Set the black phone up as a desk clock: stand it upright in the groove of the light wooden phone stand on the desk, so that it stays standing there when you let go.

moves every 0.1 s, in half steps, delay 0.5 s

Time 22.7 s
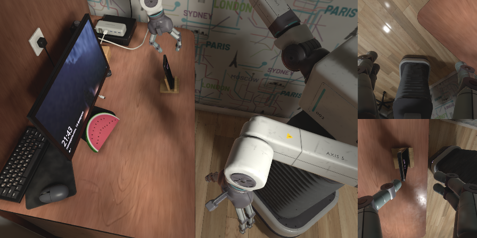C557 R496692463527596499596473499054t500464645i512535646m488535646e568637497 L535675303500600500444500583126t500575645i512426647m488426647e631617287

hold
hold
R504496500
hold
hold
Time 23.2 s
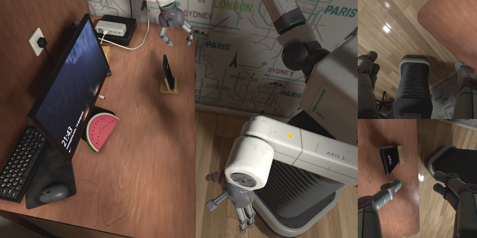C557 R505684462527596499596473499054t500464645i512535646m488535646e578628498 L535675304500600500444500583126t500575645i512426647m488426647e631617287

hold
hold
hold
hold
hold
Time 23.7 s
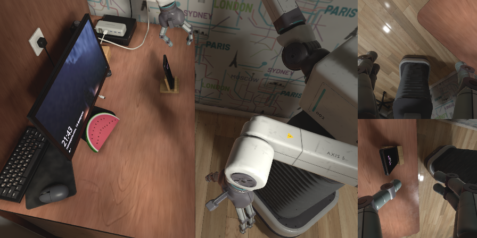C557 R505684462527596499596473499054t500464645i512535646m488535646e578628498 L535675303500600500444500583126t500575645i512426647m488426647e631617287

hold
hold
hold
hold
hold
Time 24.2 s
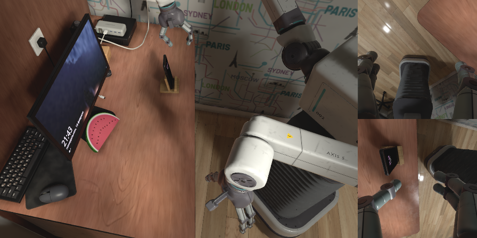C557 R505684462527596499596473499054t500464645i512535646m488535646e578628498 L535675304500600500444500583126t500575645i512426647m488426647e631617287

done
